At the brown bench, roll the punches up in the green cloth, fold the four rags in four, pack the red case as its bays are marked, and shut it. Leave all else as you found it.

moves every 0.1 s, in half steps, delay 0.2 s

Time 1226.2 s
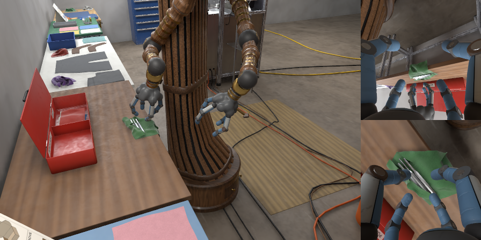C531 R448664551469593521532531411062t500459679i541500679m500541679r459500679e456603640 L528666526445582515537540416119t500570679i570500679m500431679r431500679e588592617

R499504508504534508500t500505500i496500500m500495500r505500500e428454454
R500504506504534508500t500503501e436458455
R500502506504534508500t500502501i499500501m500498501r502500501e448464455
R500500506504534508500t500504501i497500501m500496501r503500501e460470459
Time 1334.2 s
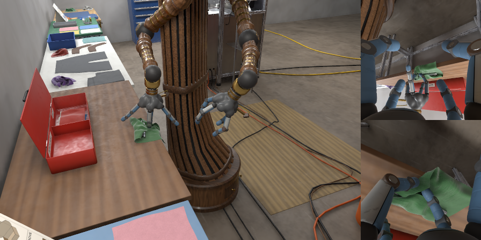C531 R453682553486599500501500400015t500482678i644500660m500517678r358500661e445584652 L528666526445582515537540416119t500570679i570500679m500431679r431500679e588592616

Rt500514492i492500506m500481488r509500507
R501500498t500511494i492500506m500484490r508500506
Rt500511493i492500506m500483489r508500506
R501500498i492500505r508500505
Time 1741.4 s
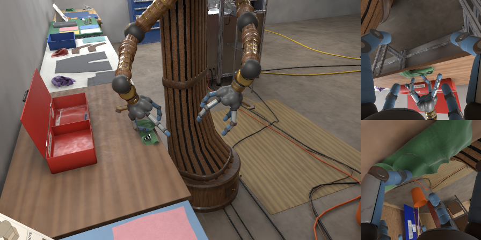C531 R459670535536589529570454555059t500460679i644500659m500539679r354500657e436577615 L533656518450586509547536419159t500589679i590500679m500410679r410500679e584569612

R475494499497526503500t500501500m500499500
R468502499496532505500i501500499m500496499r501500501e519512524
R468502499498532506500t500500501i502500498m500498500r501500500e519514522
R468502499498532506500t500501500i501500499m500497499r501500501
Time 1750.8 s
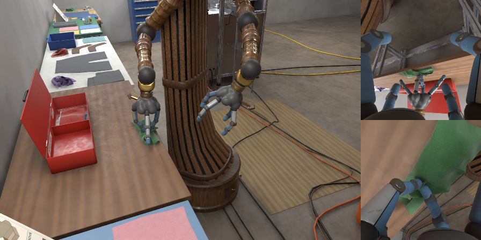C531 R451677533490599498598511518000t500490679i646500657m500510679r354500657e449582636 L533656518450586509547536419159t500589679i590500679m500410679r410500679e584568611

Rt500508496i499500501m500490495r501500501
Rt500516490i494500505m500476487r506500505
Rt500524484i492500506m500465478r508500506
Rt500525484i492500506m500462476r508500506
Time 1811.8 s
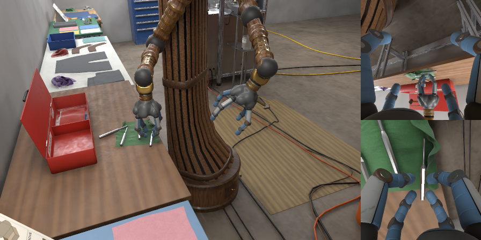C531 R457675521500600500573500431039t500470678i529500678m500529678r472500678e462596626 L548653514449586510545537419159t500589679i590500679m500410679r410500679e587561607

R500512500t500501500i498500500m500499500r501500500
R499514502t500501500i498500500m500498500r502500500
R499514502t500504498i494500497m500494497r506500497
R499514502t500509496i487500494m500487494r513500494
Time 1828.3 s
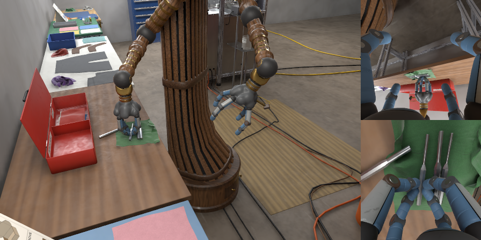C531 R431681533500600500582500443011t500484677i515504676m502515677r486495675e449584632 L547653514449586510545537419159t500589679i590500679m500410679r410500679e587561607

Rt500498500i502499500m500502500r498500500
Rt500497500i502499500m500502500r497500501
Rt500496500i504499500m500504500r495500501
Rt500496500i504499500r495501500
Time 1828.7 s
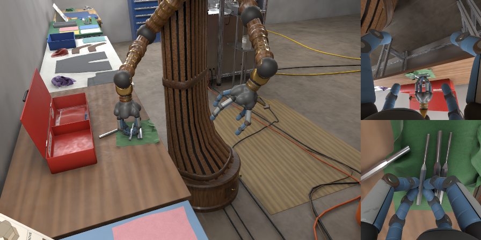C531 R431681533500600500582500443015t500482677i517505676m502517677r484495675e449584632 L547653514449586510545537419159t500589679i590500679m500410679r410500679e587561607

Rt500498500i504499500m500502500
R499498504501500498500t500499501i503499501m499503501r498502501
R497496503502500488500t500499501i502498502
R493494502504500478500t500498501i503498502m499504501r498502502
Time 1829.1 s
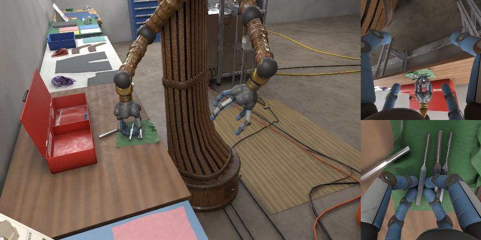C531 R431681533500600500582500443022t500478677i521504676m502520677r479496675e449584632 L547653514449586510545537419159t500589679i590500679m500410679r410500679e587561607

R493494502503498474500t500497501i503498501m499504501r497502502
R493496502503498474500m499503501r497502502
R494494500506500472500i502499501m499502501r497502501
R493494502506500472500t500498501i502499501m499502501r497501501
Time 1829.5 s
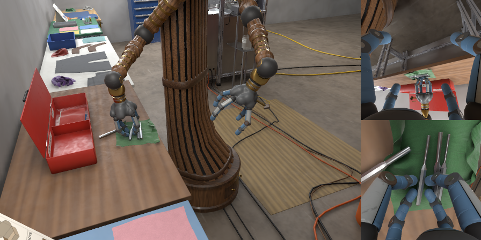C531 R430680533516599503582488443029t500476678i524501678m501524678r477498678e447583629 L547653514449586510545536419159t500589679i590500679m500410679r410500679e587561607

R495494502503498474500t500498500r498501500
R496494500503498475500
R503496503504500484500m500501500
R511498504i501500500
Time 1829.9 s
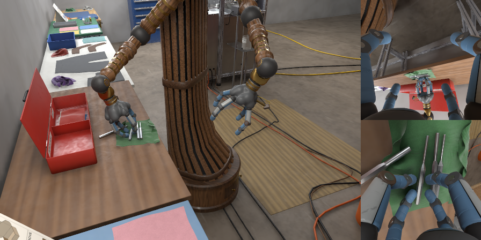C531 R430679533536593507578474443033t500474679i526500679m500526679r474500679e443582622 L547653514450586510545536419159t500589679i590500679m500410679r410500679e587561607

R515498506
R515498506
R513500505
R514500503
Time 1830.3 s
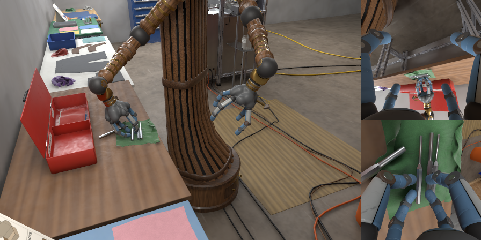C531 R432679533540591508577471443034t500473679i527500679m500527679r474500679e442582619 L547653514449586510545536419159t500589679i590500679m500410679r410500679e587561607

R513500505
R513498505
R509498505
R503498503
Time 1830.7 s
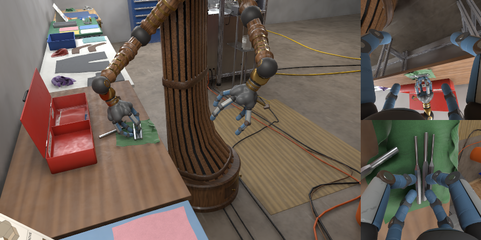C531 R435679534540591508577472443034t500473679i527500679m500527679r473500679e443583621 L547653514449586510545537419159t500589679i590500679m500410679r410500679e587561607

hold
hold
hold
R499490502499500504500
R499480502497500507500
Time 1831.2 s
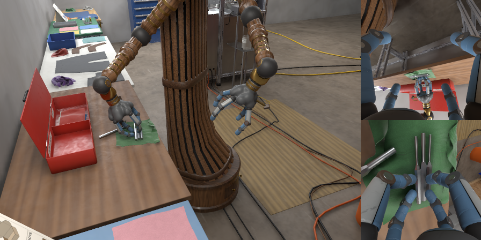C531 R436679534540591508577472443034t500473679i527500679m500527679r473500679e444583622 L547653514449586510545537419159t500589679i590500679m500410679r410500679e587561607

R497476503496500509500
R495478502498502510500t500499500i501500500m500501500r499500500
R485482505500510511500
R471484508499518515500t500499500
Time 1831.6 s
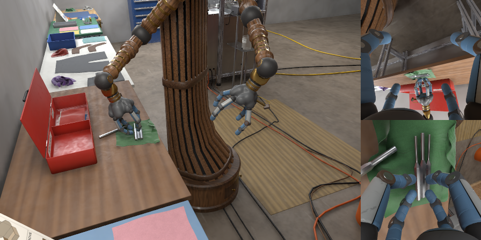C531 R435675534534594506578475443034t500473679i527500679m500527679r473500679e444582624 L547653514449586510545537419159t500589679i590500679m500410679r410500679e587561607

R464484510498522516500i501500500m500501500r499500500
R464484510500524517500t500499500i502500500m500502500r498500500
R464484510500524517500
R466486511500524517500t500498500
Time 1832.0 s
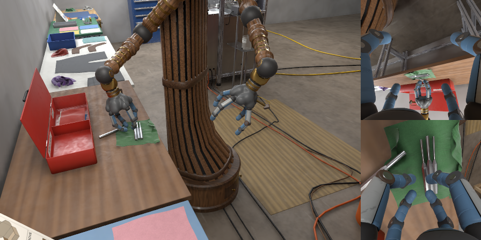C531 R430673535526597503573482434036t500472679i528500679m500528679r472500679e445581630 L547653514449586510545537419159t500589679i590500679m500410679r410500679e587561607

R466486511500524517500
R469486510500522517500
R481490506500514511500
R493496502
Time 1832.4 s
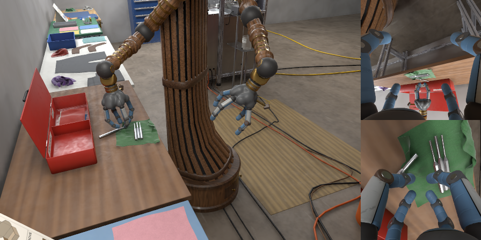C531 R420669537512599499560492420040t500470679i529500679m500529679r471500679e447581634 L547653514449586510545537419159t500589679i590500679m500410679r410500679e587561607

hold
hold
hold
hold
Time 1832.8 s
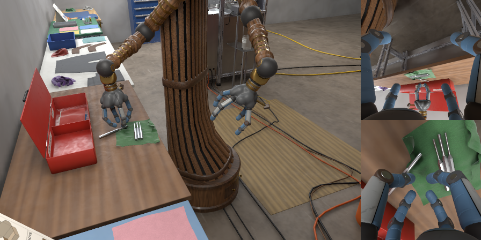C531 R419669537509600499557494418040t500470679i529500679m500529679r471500679e448581635 L547653514449586510545537419159t500589679i590500679m500410679r410500679e587561607

R490502503499514502500
R480506501500526504500e515518489
R476508502502532505500
R474510501503532503500i499500500m500499500r501500500
R474508501503532503500t500501500i499500500m500499500r500500501
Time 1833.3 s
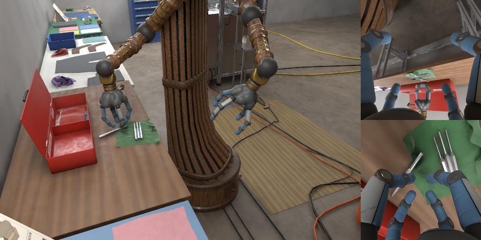C531 R416669537507600498549495413040t500470679i529500679m500529679r471500679e449583634 L547653515449586510545536419159t500589679i590500679m500410679r410500679e587561607

R474508501502532505500i500500499m500499500r500500501
R474508501500532506500i501500500m500501500r500501500
R477508500500532504500i501500500m500501500r500500499
R476506502502532505500
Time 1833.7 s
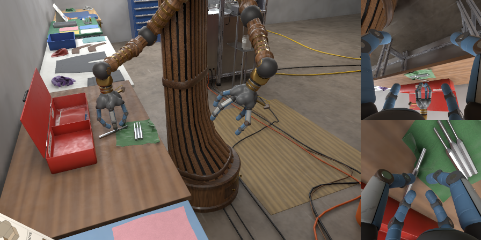C531 R411671537504600499526498404038t500471679i529500679m500529679r471500679e451586631 L547653514449586510545536419159t500589679i590500679m500410679r410500679e587561607

R477508500502530505500m500499500r501500500
R483514500501524503500t500503499i495500498m500494498r505500498
R491520501499518502500t500501500i498500500m500498500r501500500
R493522502499514502500t500502499i496500498m500496498r503500498
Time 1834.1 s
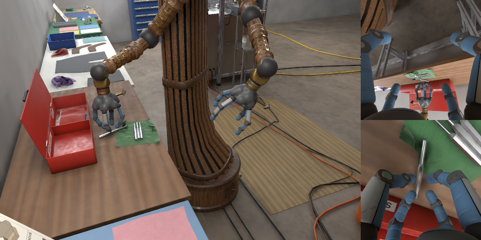C531 R405674536501600500502500400039t500471679i529500679m500529679r471500679e453589628 L547653514449586510545536419159t500589679i590500679m500410679r410500679e587561607

R495518502500512500500t500500501i501500501m500502501r499500501
R497510503500508500500
Rm500502501
hold
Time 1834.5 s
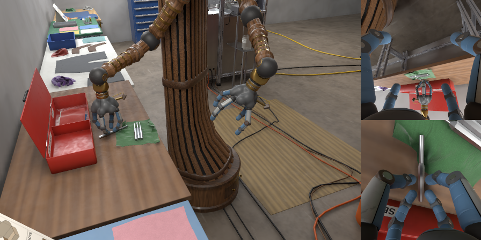C531 R403678536501600500490500400033t500473678i526500678m500526678r474500678e455591626 L547653514449586510545536419159t500589679i590500679m500410679r410500679e587561607

hold
hold
R501504503
R500508500
R500508500
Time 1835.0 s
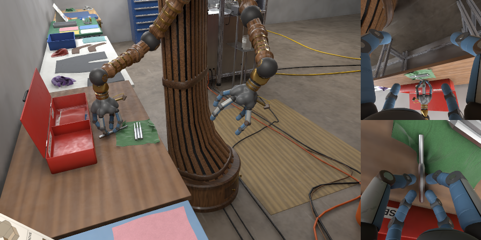C531 R403679536500600500489500401035t500473679i528500679m500527679r472500679e455591626 L547653514449586510545537419159t500589679i590500679m500410679r410500679e587561607

R500508500
R501508503
R501506503
R501504503
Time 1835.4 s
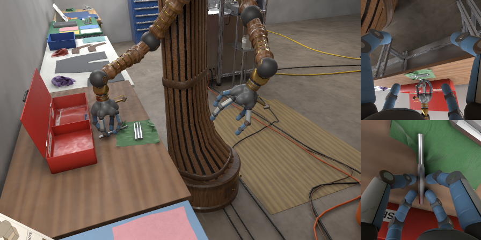C531 R403681536500600500489500401035t500473679i528500679m500527679r472500679e455592625 L547653514449586510545536419159t500589679i590500679m500410679r410500679e587561607

hold
Rt500499500
hold
Rt500503500i497500500m500497500r503500500
Rt500505500i495500500m500495500r505500500
hold
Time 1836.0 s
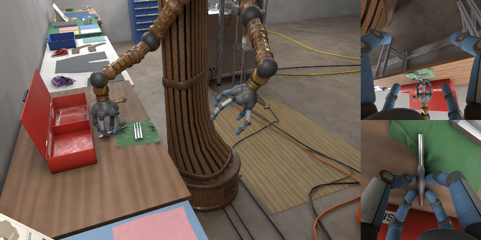C531 R403682536500600500489500401035t500473679i528500679m500527679r473500679e455592625 L547653514449586510545537419159t500589679i590500679m500410679r410500679e587561607

Rt500505500i495500500m500495500r505500500
Rt500505500i495500500m500495500r505500500
Rt500499500i495500500m500499500r505500500
Rt500502499i496500498m500496498r503500498
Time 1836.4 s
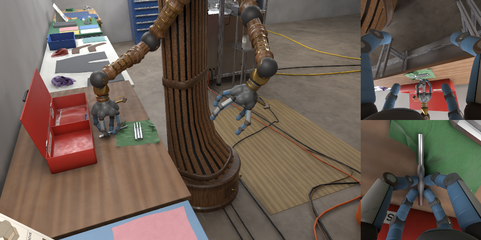C531 R403681536500600500489500401025t500478679i523500679m500523679r478500679e455592625 L547653514449586510545536419159t500589679i590500679m500410679r410500679e587561607

Rt500507496i490499494m500490494r509501494
Rt500512494i485499491m499484491r514501491
hold
Ri487496493m497488494
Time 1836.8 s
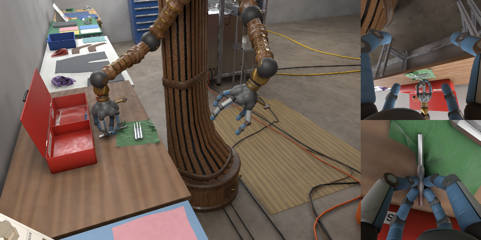C531 R403682536500600500489500401020t500480678i520502678m502520678r481499677e455592625 L547653514449586510545537419159t500589679i590500679m500410679r410500679e587561607

Rt500510495m495490495r508504497
Rt500508495i492493496m495494497r505505498
Rt500504498i498492500m494500501r500506501
hold
R499502502
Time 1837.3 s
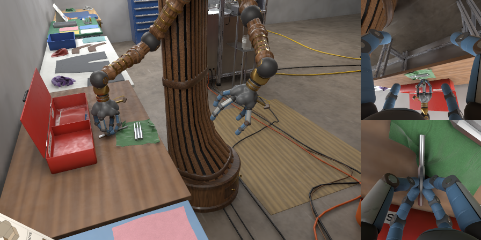C531 R403681536500600500489500401014t500482678i516503676m503516676r485497676e455592625 L548653514449586510545537419159t500589679i590500679m500410679r410500679e587561607

R499498502
R501496503
R501494503i498494498m495499499r501506499
R501492503t500501499i496499497m499496497r504501497
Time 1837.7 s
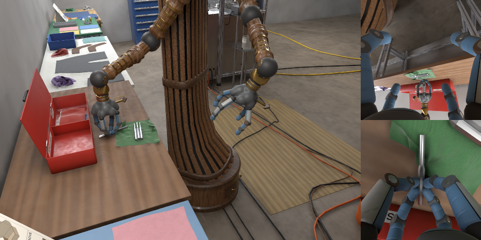C531 R403681536500600500489500401015t500482677i517502677m501517677r483498677e455592625 L548653514449586510545537419159t500589679i590500679m500410679r410500679e587561607

R500490504t500502499i495500497m500494497r506501497
R502488505i493500496m500493496r507500496
R509484505500494500500t500504498i493500496m499492496r508501496
R516482504500486500500i492499495m498492495r508501495
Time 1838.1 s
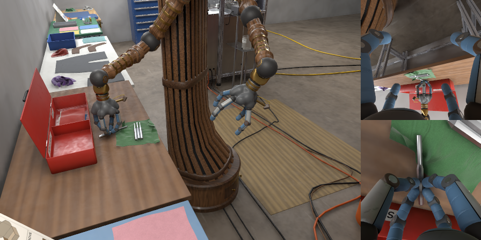C531 R404680536500600500489500401015t500483677i517500677m501517677r482499677e455592625 L547653514449586510545537419159t500589679i590500679m500410679r410500679e587561607

R518482504500482500500t500505497i492499495m498491495r509502495
R518482504500482500500t500505497i492498496m498491495r510503494
R518482504500482500500t500504498i494499497m498490495r511503494
R519484505500482500500
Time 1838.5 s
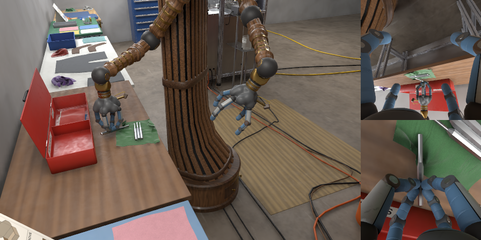C531 R406676536500600500498500400009t500486675i512501674m502515676r484497676e455590628 L547653514449586510545537419159t500589679i590500679m500410679r410500679e587561607

R524490505500478500500
R529494502500476500500r509504495e500498506
R533498504501474498500
R533498504501474498500
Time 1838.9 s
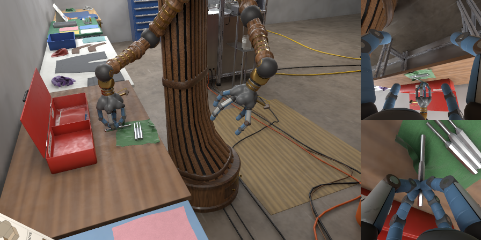C531 R411674537500600500513500401008t500487675i510500673m503515676r486496675e454589631 L547653514449586510545537419159t500589679i590500679m500410679r410500679e587561607

R531498503500474500500
R531498503498474499500t500499500i499500500m497494496r505504497
R531496503498474499500t500494503i507500504m497502501r497504501
R533496504500474500500
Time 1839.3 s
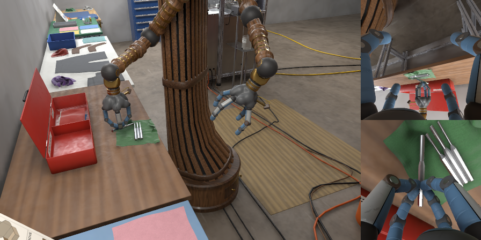C531 R418674537500600500532500405008t500487675i510500673m503515676r486496676e454587634 L547653514449586510545537419159t500589679i590500679m500410679r410500679e587561607

R533498504501472498500t500498501i503500502m497499499r501503500
R531498503501472498500t500505497i494500496m499492495r508501496
R532498501500474500500t500508496i489500494m500488494r512500494
R531498503500476500500t500500503i502500504m500502504r498500504
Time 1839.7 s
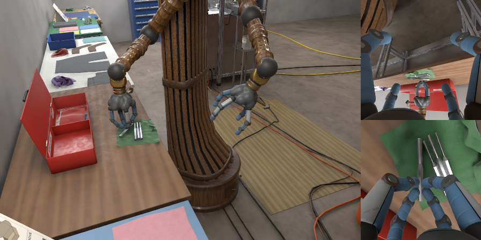C531 R425673537500600500551500414014t500482677i516500676m500516677r483500676e453585637 L547653514449586510545537419159t500589679i590500679m500410679r410500679e587561607

R526500503500478500500m500504505r496500505
R525502501499480497500t500500503i502500504m500502504r498500504
R522502500499482497500t500504501i496500501m500497501r504500501
R519502501500484500500t500505500i494500500m500495500r505500500
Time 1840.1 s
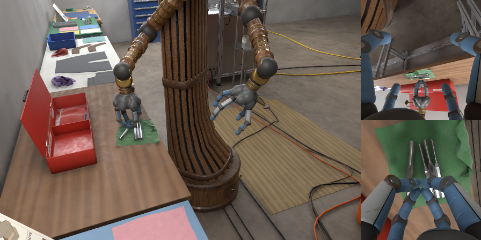C531 R431673537499600500566501425010t500485678i515500678m500515678r485500678e451582638 L547653514449586510545537419159t500589679i590500679m500410679r410500679e587561607

R510500502t500506499i494500499m500494499r506500499
Rt500506499i493500499m500494499r507500499
Rt500504499i496500498m500496498r504500498
R497498503500502500500m500497498r503500498
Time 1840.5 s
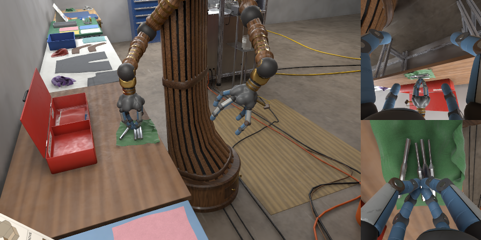C531 R435674537500600500574500432005t500488680i512500680m500512680r488500680e449581638 L547653514449586510545537419159t500589679i590500679m500410679r410500679e587561607

R491498501500504500500t500501498i498500498m500498498r501500498
R487500501500508500500t500498499i501500499m500501499r499500499
R485500501500508500500t500496499i503500499m500502499r497500499
R485498501500508500500m500502499
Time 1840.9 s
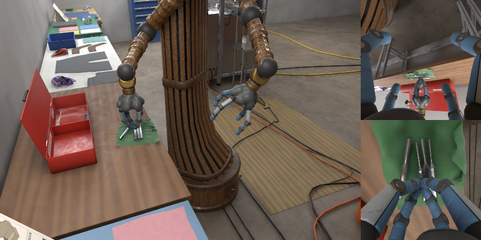C531 R434674537500600500573500431004t500489680i512500680m500512680r488500680e449581638 L547653514449586510545536419159t500589679i590500679m500410679r410500679e587561607

R487498501500508500500t500496499i504500499m500504499r496500499
R487498501500508500500t500496500i504500500m500504500r496500500
R487498501498508499500t500495500i505500500m500505500r495500500
R485500501498508499500t500496500i505500500m500505500r495500500
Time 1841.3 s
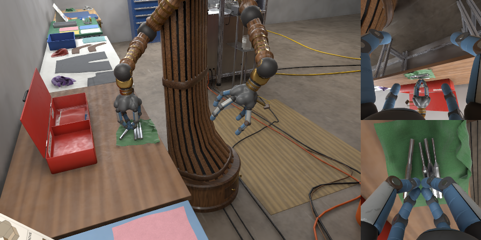C531 R431674537500600500568500427010t500485679i515500679m500515678r485500679e450582637 L547653514449586510545536419159t500589679i590500679m500410679r410500679e587561607

R485500501499508502500t500496500i505500500m500505500r495500500
R487498501500508500500t500496500i505500500m500505500r495500500
R487498501500508500500t500496500i505500500m500505500r495500500
R487498501500508500500t500495500i505500500m500505500r495500500
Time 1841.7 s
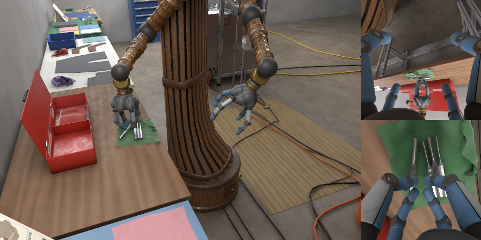C531 R429674536500600500564500423020t500480679i520500679m500520678r480500678e450583637 L547653514449586510545536419159t500589679i590500679m500410679r410500679e587561607

R487500501500508500500t500496500i504500500m500505500r496500500
R487504501500508500500
R489512502499508502500
R491516501499506502500i501500500
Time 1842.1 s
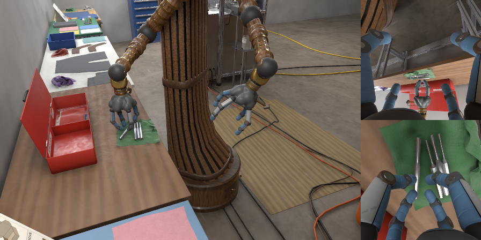C531 R426674536500600500559500419031t500474679i525500679m500525678r474500678e450583636 L547653514449586510545537419159t500589679i590500679m500410679r410500679e587561607

R493518502500506500500
R495514502500506500500
R497506503
hold
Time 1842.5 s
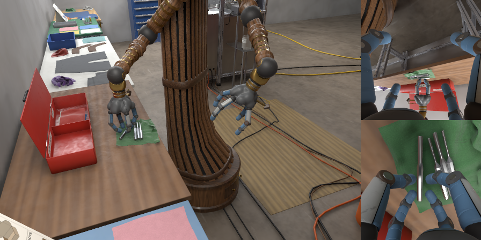C531 R423677536500600500554500416036t500473679i527500679m500528678r473500678e451585634 L547653514449586510545536419159t500589679i590500679m500410679r410500679e587561607

hold
hold
R499504502
R499508502
R499510502
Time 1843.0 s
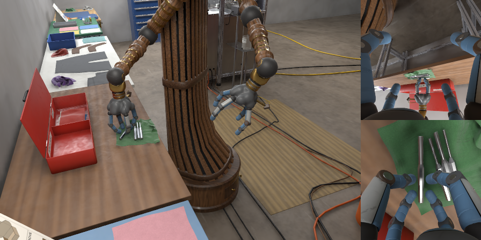C531 R423678536500600500553500415036t500473679i528500679m500528678r473500678e452585634 L547653514449586510545536419159t500589679i590500679m500410679r410500679e587561607

R499508502m500499500
R501508503
R501508503
hold
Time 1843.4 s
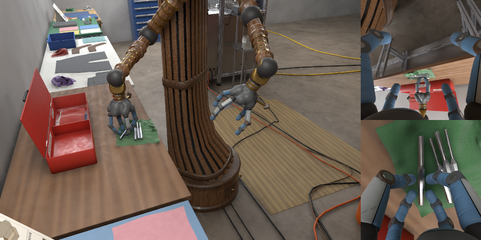C531 R423681536500600500553500415036t500473679i528500679m500528678r473500678e452586634 L547653514449586510545537419159t500589679i590500679m500410679r410500679e587561607

hold
Rt500502500i498500500m500499500r502500500
Rt500504500i496500500m500496500r504500500
Rt500504500
Rt500504500i496500500m500496500r504500500
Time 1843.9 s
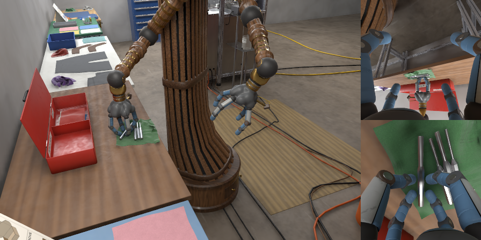C531 R423682536500600500553500415034t500473679i527500678m500527678r473500678e452586633 L547653514449586510545537419159t500589679i590500679m500410679r410500679e587561607

Rt500504500i496500500m500496500r504500500
Rt500504500i496500500m500496500r504500500
Rt500499500i500499500m500501500r502500500
R499502502t500505498i493500497m500494497r506500497
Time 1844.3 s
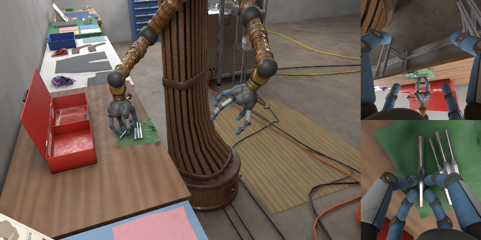C531 R423682536500600500553500415025t500478679i523500679m500523679r477500679e452586633 L547653514449586510545537419159t500589679i590500679m500410679r410500679e587561607

Rt500509496i487500494m500487494r513500494
Rt500512494i483499491m499483491r517500491
hold
Rt500510495m497487493
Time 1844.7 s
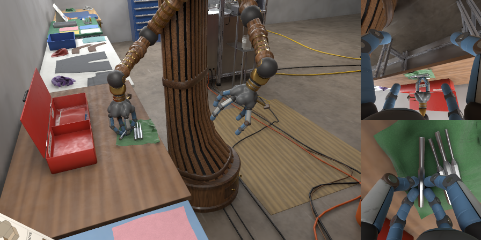C531 R423682536500600500553500415019t500481678i520503678m502519677r482499678e452586633 L547653514449586510545537419159t500589679i590500679m500410679r410500679e587561607

Rt500508496i489496495m497490495r509503495
Rt500504498i496496499m497497499r502504499
Rt500502499i498496500m497498500r500504500
hold
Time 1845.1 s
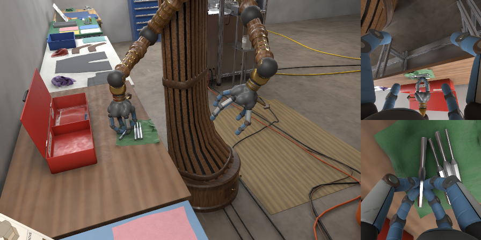C531 R423681536500600500553500415014t500483677i516504676m503516676r486496675e452586633 L548653514449586510545537419159t500589679i590500679m500410679r410500679e587561607

R499498502
R501494503
R501490503
R501488503t500503498i496497498r503503499
